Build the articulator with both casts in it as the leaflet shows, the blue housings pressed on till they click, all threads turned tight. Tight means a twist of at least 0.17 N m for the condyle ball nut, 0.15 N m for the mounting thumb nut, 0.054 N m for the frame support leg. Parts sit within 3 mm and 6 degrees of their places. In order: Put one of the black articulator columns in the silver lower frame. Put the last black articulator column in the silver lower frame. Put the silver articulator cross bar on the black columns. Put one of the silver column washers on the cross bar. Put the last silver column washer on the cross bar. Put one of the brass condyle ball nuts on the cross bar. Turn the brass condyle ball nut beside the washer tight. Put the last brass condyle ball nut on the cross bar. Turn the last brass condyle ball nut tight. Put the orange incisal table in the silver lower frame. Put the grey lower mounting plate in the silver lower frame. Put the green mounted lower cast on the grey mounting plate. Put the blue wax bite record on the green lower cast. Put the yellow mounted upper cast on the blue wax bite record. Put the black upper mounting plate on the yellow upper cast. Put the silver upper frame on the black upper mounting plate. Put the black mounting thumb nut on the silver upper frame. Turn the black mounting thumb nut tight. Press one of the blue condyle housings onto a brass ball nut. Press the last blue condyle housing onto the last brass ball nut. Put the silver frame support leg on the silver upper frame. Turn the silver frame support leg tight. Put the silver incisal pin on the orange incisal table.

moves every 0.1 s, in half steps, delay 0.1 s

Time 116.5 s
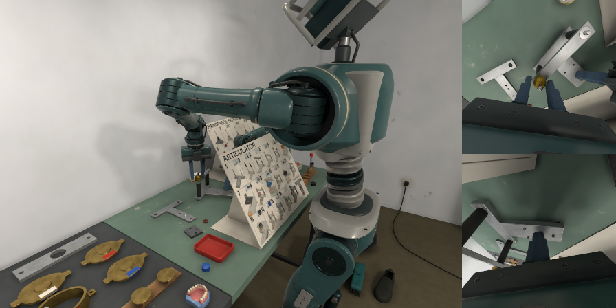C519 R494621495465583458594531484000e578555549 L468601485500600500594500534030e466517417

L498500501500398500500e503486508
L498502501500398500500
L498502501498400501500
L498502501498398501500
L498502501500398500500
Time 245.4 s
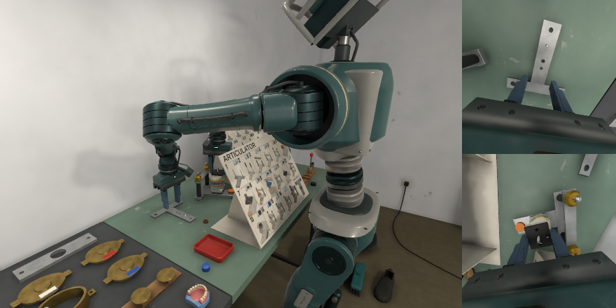C519 R487602496498600498402499521044e548530537 L446618462500600500441500419045e462528397

hold
hold
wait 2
R500478500 L500520500
R500456500 L502540499
R500436510 L502536499
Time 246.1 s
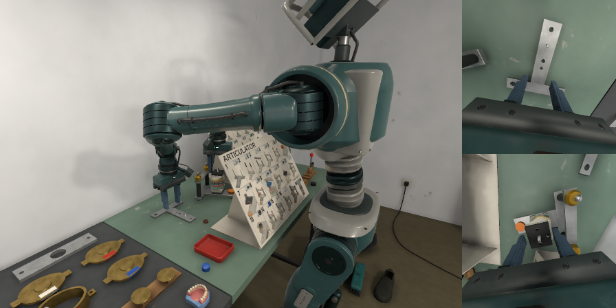C519 R488600496498600498402499521054e549529538 L446619462500600500441500419045e462529398

R502424524 L500522500
R504410543502500499500
R506406562 L500502500500500500460
R505410573 L500500500500500500460
R506414582 L500500500500500500460
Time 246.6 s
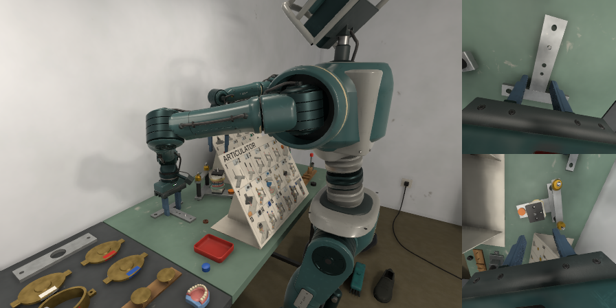C519 R488575507498600499402499521054e555515544 L446625462500600500441500419040e462533399

R506418585500500497500 L500500500500500500465
R504420589
R507426592
R508430593
R507442589502500499500
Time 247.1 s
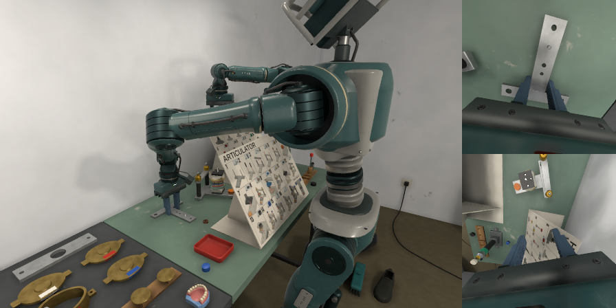C519 R490555529499600499402499521054e562508548 L446625462500600500441500419031e462533399

R505458577
R504486550502500499500
R501510527
hold
hold
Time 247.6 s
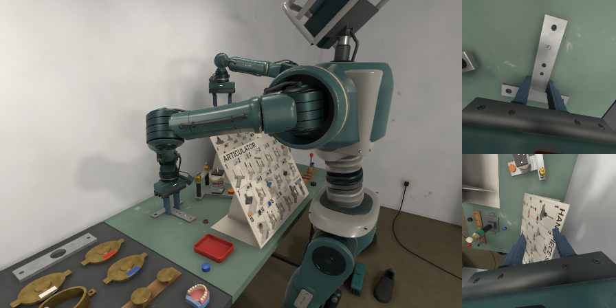C519 R492548547500600500402500521054e565505550 L446625462500600500441500419031e462533399

hold
R500500500 L501476502
L504446505
L511416514500496500500e493450495
L523400525500490500500e496438501
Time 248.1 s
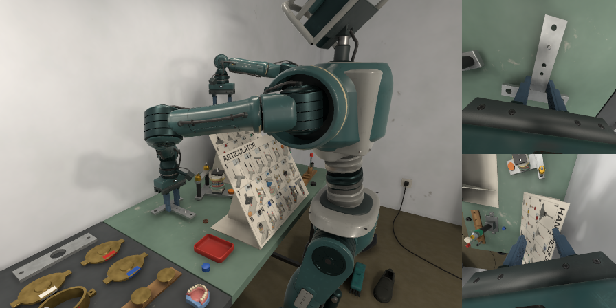C519 R492548547500600500402500521054e565505550 L446619463500600500441500420031e462529398

L535396541500486500500
L547402552499484498500
L555412563497480500500
L560426569500476500500
L567438577500474500500
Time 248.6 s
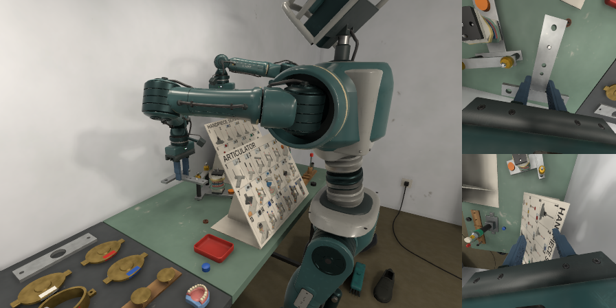C519 R492548547500600500402500521054e565505550 L457593474500600500453500412031e462515403

L572454581500474500500
L571484579500474500500
L562510571500476500500e529502572
L539528543502486499500
L517534518503494500500
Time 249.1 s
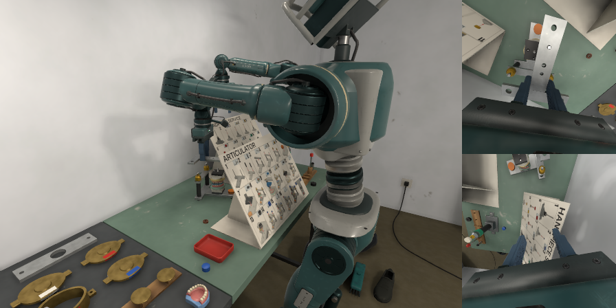C519 R492548547500600500402500521054e565505550 L476585495500600499476499403031e469511423

L502526503
L500512500500500500500
hold
L501500502
L500500500
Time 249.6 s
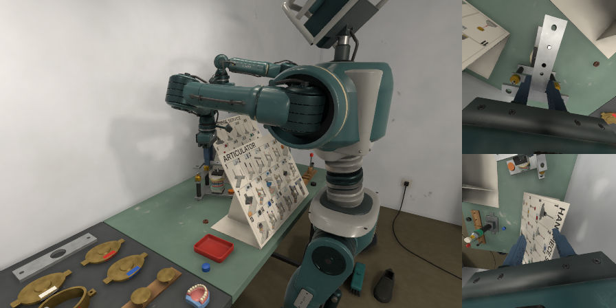C519 R492548547500600500402500521054e565505550 L478590497500600500478500402031e470514426

hold
hold
hold
L500504500
L500510500
L500514500
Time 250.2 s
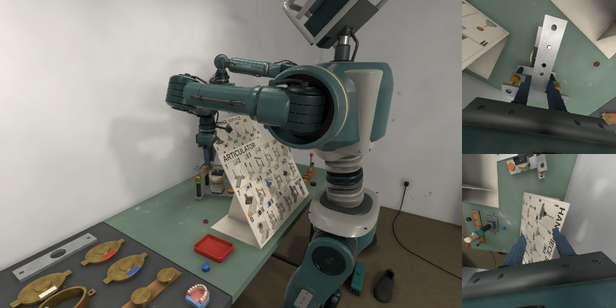C519 R492548547500600500402500521054e565505550 L478591497500600500478500402031e470514426

L500514500
L500516500
L500518500
hold
L500502500
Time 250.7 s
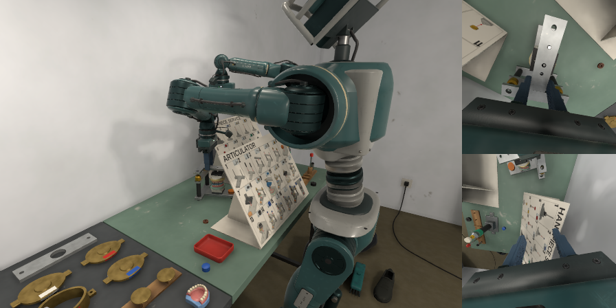C519 R492548547500600500402500521054e565505550 L478596497500600500478500402031e470517427

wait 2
L500504500
L500508500
L500512500
L500512500
L500508500
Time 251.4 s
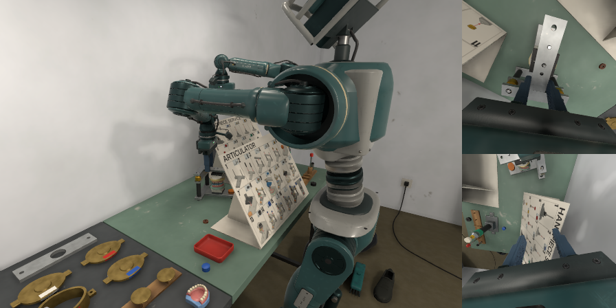C519 R492548547500600500402500521054e565505550 L478597498500600500478500402031e470518427

hold
hold
hold
L500500500500500500511
hold
hold
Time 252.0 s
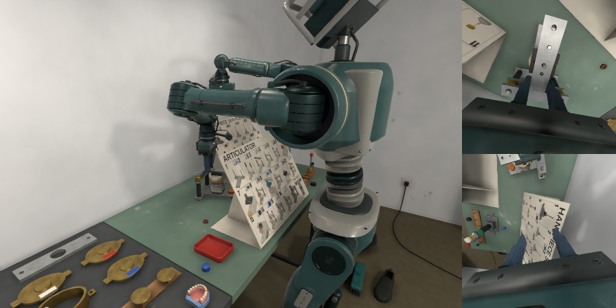C519 R492548547500600500402500521054e565505550 L478598498500600500478501402040e470519427

hold
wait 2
L500480500
L500456500
L500436500
L500430500
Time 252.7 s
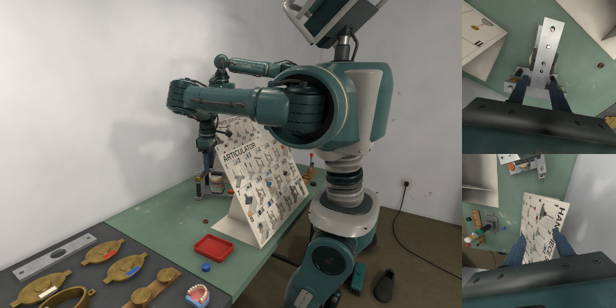C519 R492548547500600500402500521054e565505550 L478592498500600500478500402042e470514426

L500452500
L500480500
hold
hold
B499501500
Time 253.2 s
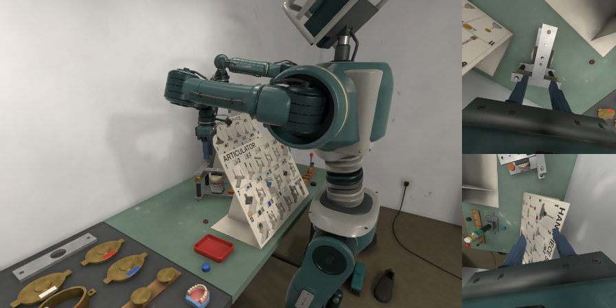C519 R492548547500600500402500521054e565505550 L478583497500600500478500402042e470511425

B491504500
B477509500
B464513500
B456516500
B455517500
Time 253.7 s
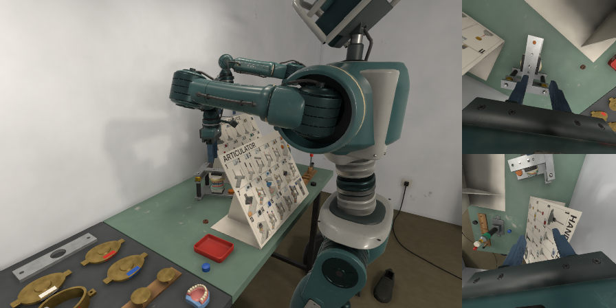C519 R501548534500600500402500521054e574505537 L487583485500600500478500402042e478511412

B462515500
B475510500
B489504500
hold
hold
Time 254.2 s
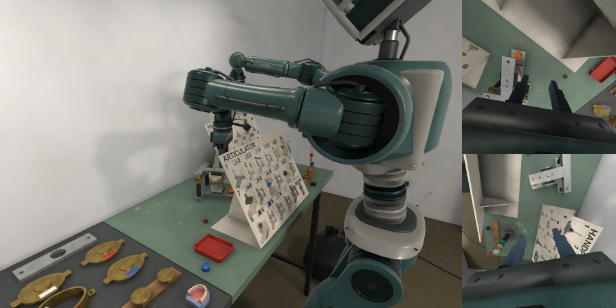C519 R508548523500600500402500521054e581505526 L494583474500600501478501402042e486511401

hold
hold
hold
hold
hold
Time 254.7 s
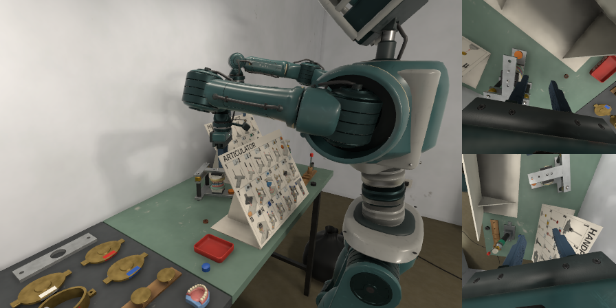C519 R508548524500600500402500521054e581505527 L494583475500600500478500402042e485511402

R522500498500490500484 L485496484500494500493
R549500497500478500500 L470490465500488500500
R576500496500464500500 L454484442500480500500
R597504494500454500500 L445480424500474500500
R607508494499450498500 L446480410500472500500
